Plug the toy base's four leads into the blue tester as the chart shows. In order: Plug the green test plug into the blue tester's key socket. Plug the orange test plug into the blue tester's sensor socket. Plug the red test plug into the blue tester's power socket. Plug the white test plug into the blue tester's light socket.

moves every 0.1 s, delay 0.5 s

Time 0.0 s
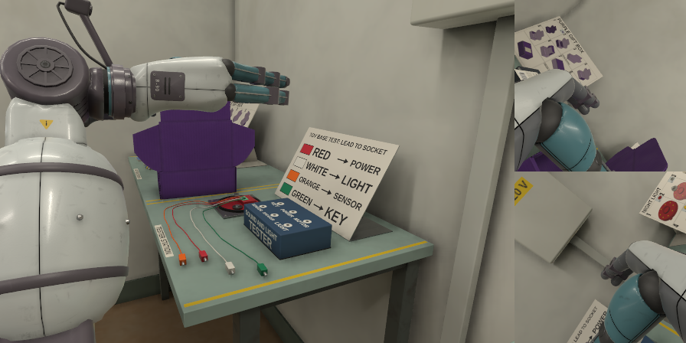C515 R493501383545508589589500455119t521487652i530630654m506630655e455594285 L407520507595506469469503405119t521513652i530370654m506370654e314617447

hold
R500498500e497502505 L500499500
R500495500e490506516 L500495500e493494501
R499491500e483508524 L499491500e488488502
R498486500e481504526 L499487500e488484502
R499482500e481497525 L499483500e490480501
R500479500e481493525 L500479500e491477502
R500476500e483489526 L500475500e492475504
R500473500e486485527 L500473500e492474507
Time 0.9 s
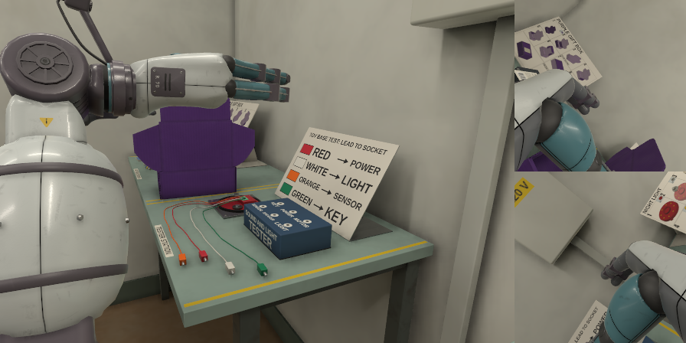C515 R493499383544508589590500455119t521487652i530630654m506630655e451596291 L407518507595506469469503405119t521513652i530370654m506370654e312615448

R500474500e487484523 L500474500500500499500e493476505
R500476501500500499500e488484518 L500476500e495477503
R500478500e489484514 L500478500e497479502
R500480500e490484511 L500480499e498480501
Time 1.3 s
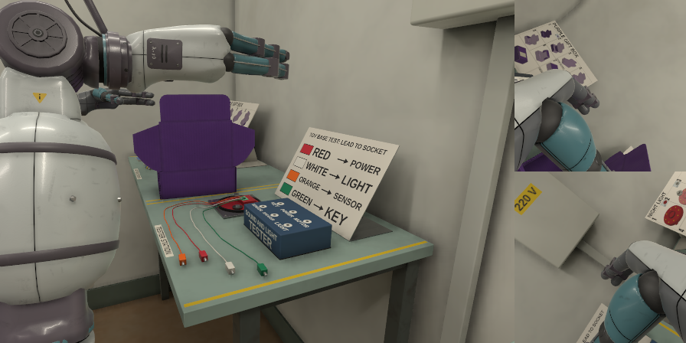C515 R493489383544508589590500456119t521487652i530630654m506630655e444592302 L407509507595506469469503405119t521513652i530370654m506370654e308605450

R500479500e491483512 L500480500e498480501
R500480500e490483511 L500480500e498480501
R500479500e490482511 L500479500e498479502
R499479500e490482510 L500479500e499479501
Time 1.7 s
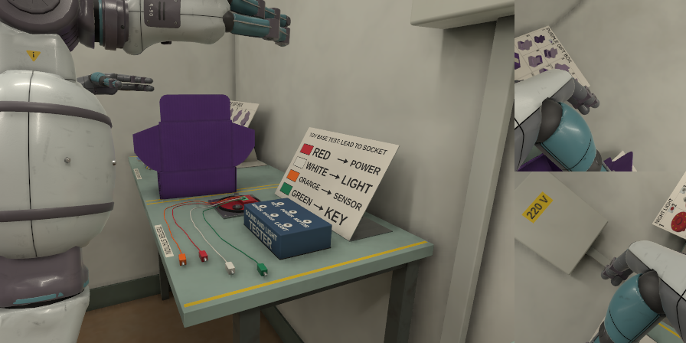C515 R493478383544508589590499456119t521487652i530630654m506630655e439585311 L407498507595505469469503405119t521513652i530370654m506370654e305594452

R499478500e491481510 L499478500e499479501
R500479500e490481509 L499479500e499479500
R500478500e490480509 L500478500e499479500
R500477500e489479509 L500477500e499478500
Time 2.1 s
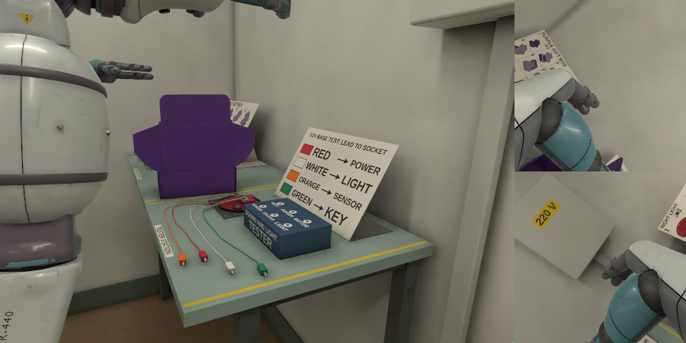C515 R493469383544508589590499456119t521487652i530630654m506630655e435577316 L407488507595505469469504405119t521513652i530370654m506370654e304585452

R499476500e489478509 L500476500e500477500
R499476500501501499500e488478508 L499477500e500478499
R500477499e487479507 L499479500500500500500e499479498
R500479500500500500500e487478507 L500479500e500479497
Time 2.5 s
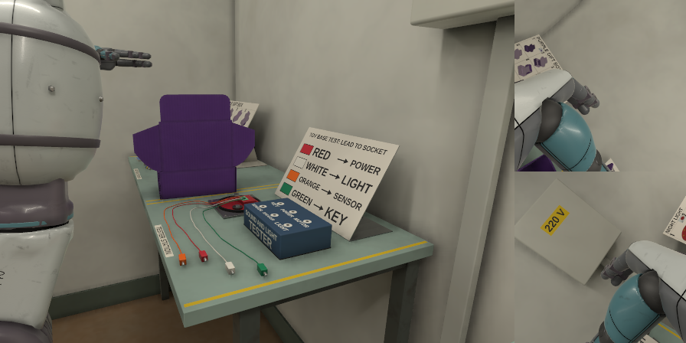C515 R492459383544508589590499456119t521487652i530630654m506630655e431568320 L407479507595505469469504405119t521513652i530370654m506370654e304576453

R499479500e486478506 L500479500e500479496
R499479500e485477506 L499479500501500500500e500478496
R499478500e484477507 L499478499e500478497
R500478500e483476508 L500478499e500478498
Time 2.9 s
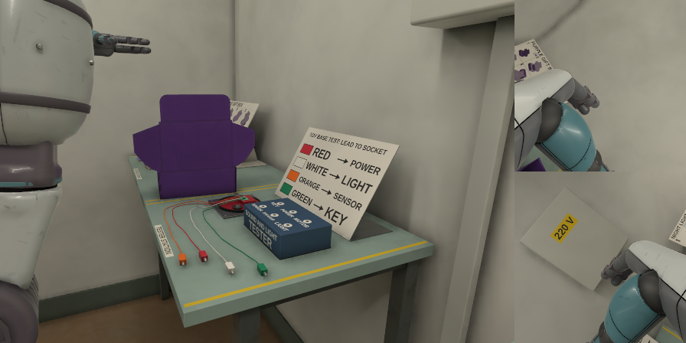C515 R492449382545507589589499455119t521487652i530630654m506630655e426558323 L406469507595504469469504405119t521513652i530370654m506370654e304566452

R500480500e481477507 L500479500e500478497
R500483500e479478507 L500482501e500479496
R501486500e477480506 L500485500e500481495
R502492500e475482503 L501490500499499501500e499484493
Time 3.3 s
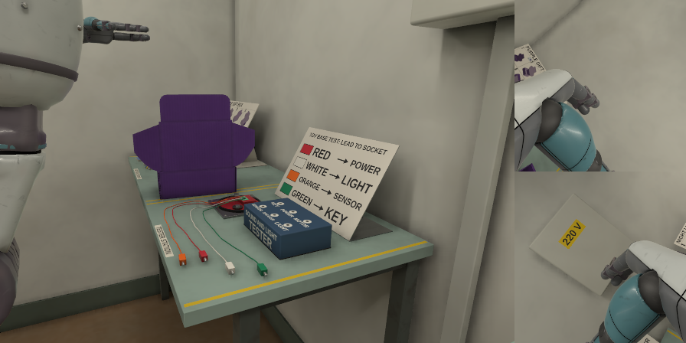C515 R492439382544507589590499456119t521487652i530630654m506630655e419548326 L406459507595504469469505405119t521513652i530370654m506370654e305556451

R502496500500500501500e478487507 L501495500e498488495
R502501500e484493512 L501499501500500501500e497493499
R502506501499501502500e491499510 L502503501
Re499499506 L501499501500500501500
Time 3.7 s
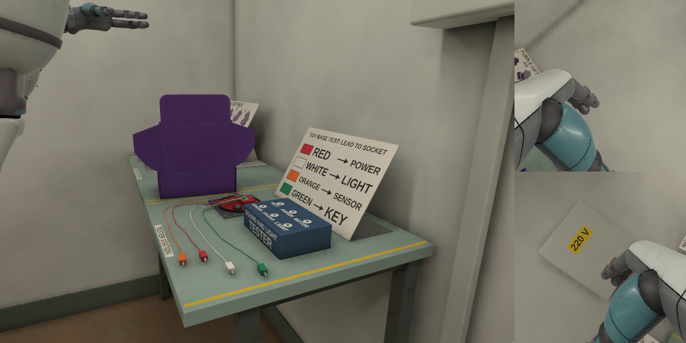C515 R492431382544507589590499456119t521487652i530630654m506630655e411538329 L406451507595504469469505405119t521513652i530370654m506370654e305547449

hold
hold
L499498499
Lm500501500
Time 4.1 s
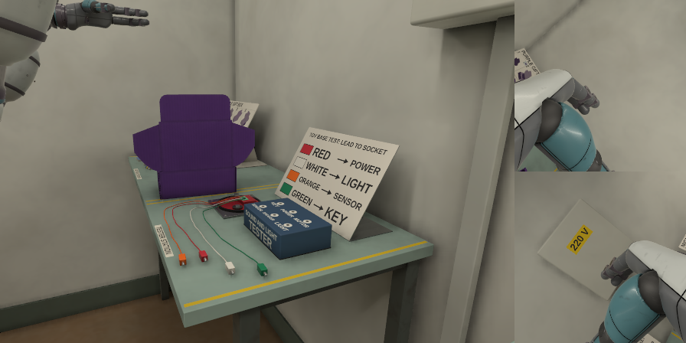C515 R493432383544508589590501456119t521487652i530630654m506630655e403536332 L407451507595505469469503405119t521514652i530370654m506370654e304544447

Li497500500m500518500
Li494500500m500549485
Li493500499m502565457
R500499500 Lm503551443
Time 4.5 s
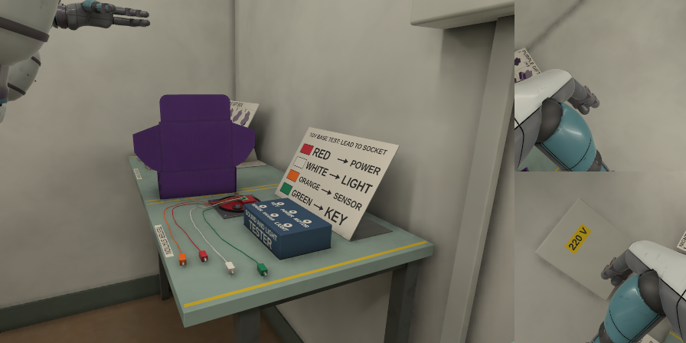C515 R493432383545508589589500455119t521487652i530630654m506630655e403535332 L407450507595506469469503405119t521514652i530370654m506370654e304544448

Lm503523458
Li499500500
Lm500501495
hold
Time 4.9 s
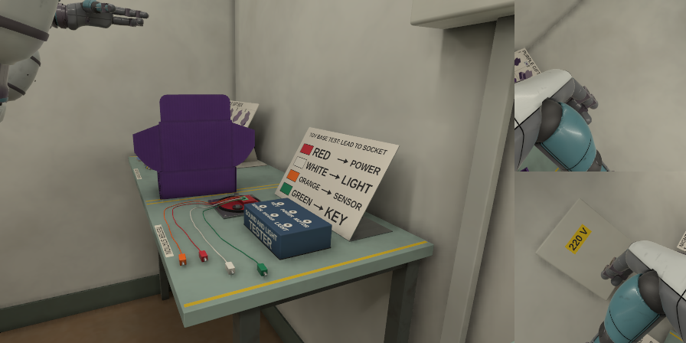C515 R493432383545508589589500455119t521487652i530630654m506630655e403535332 L407451507595506469469503405097t521514652i524371653m506423636e304544448

hold
hold
hold
hold
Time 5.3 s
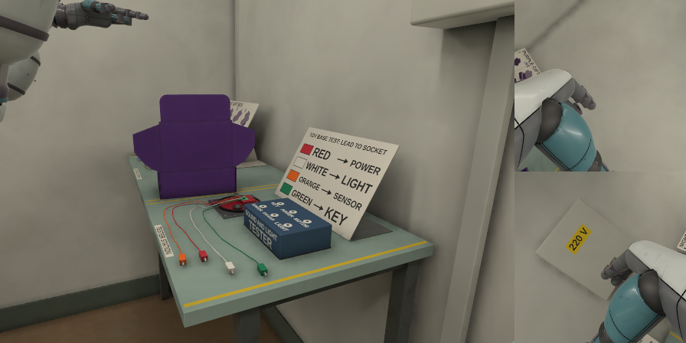C515 R493432383545508589589500455119t521487652i530630654m506630655e403535332 L407450507595506469469503405086t521514652i522371653m508446593e304544448

L507499490t500497501i500510502
L516500480502501502500t500494502i500513502
L524501469505502506500t500491501i500514501
L529502461509503510500t500489501i500511500
L533507455512505514500t500490500i500510500
L536512453514506517500t500490500i500510497
L537517452515506517500t499490499i500510491
L538521452515506517500t500491499i502509486
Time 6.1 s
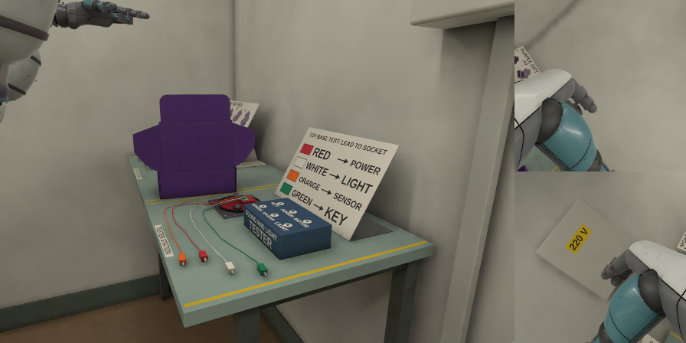C515 R493432383545508589589500455119t521487652i530630654m506630655e403535333 L412451501594509469468504405076t522510653i522382655m508446593e305543449

L537525453515507517500t500492495i502508484
L536526455514507516500t501491489i501504492
L536530456513506516500t502489483i501503496
L536532457513505516500t501494489
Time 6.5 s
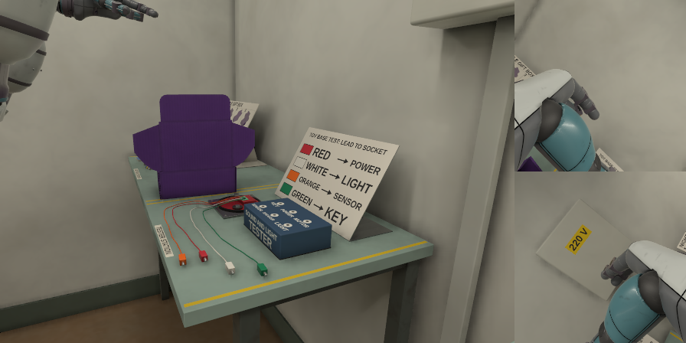C515 R493431383545508589589500455119t521487652i530630654m506630655e403535333 L426456481587535466460514410054t522496654i522397653m508446593e305536460

L535534457513505515500t501496491
L535535458513506515500t500500501m500500499
L534536459513506515500t500495501i501505498m500500497
L533538459513506515500t500498498i500500499m500500499
